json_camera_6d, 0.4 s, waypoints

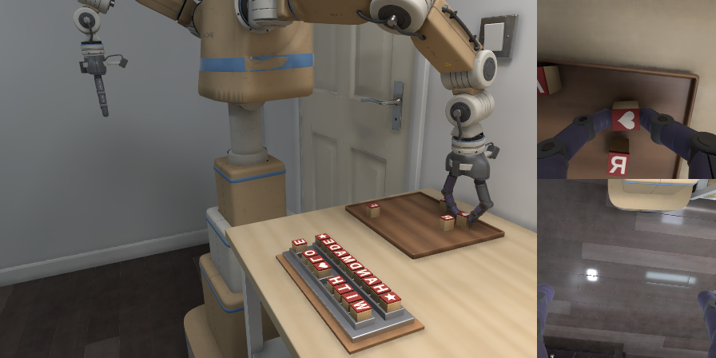R -480 -206 1104, 5 94 33, 42 28 -86, 126, tips 0 -74 146, 0 74 147. L 427 77 824, 15 91 38, 45 27 -85, 19, tips 0 18 146, 0 -18 146. Base. Camera 395, -5 -94 -33
{"right": {"position": [-0.480, -0.206, 1.104], "rotation": [0.907, -0.180, 0.381, 0.418, 0.280, -0.864], "gripper": 0.126, "thumb": [0.000, -0.074, 0.146], "index": [0.000, 0.074, 0.147]}, "left": {"position": [0.427, 0.077, 0.824], "rotation": [0.877, -0.301, 0.374, 0.455, 0.272, -0.848], "gripper": 0.019, "thumb": [0.000, 0.018, 0.146], "index": [0.000, -0.018, 0.146]}, "base": [0.000, 0.000, 0.000]}

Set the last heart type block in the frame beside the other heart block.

{"right": {"position": [-0.480, -0.206, 1.104], "rotation": [0.907, -0.179, 0.381, 0.418, 0.279, -0.864], "gripper": 0.126, "thumb": [0.000, -0.074, 0.146], "index": [0.000, 0.074, 0.147]}, "left": {"position": [0.425, 0.060, 0.818], "rotation": [0.877, -0.301, 0.374, 0.455, 0.272, -0.848], "gripper": 0.004, "thumb": [0.000, 0.011, 0.143], "index": [0.000, -0.007, 0.143]}, "base": [0.000, 0.000, 0.000]}
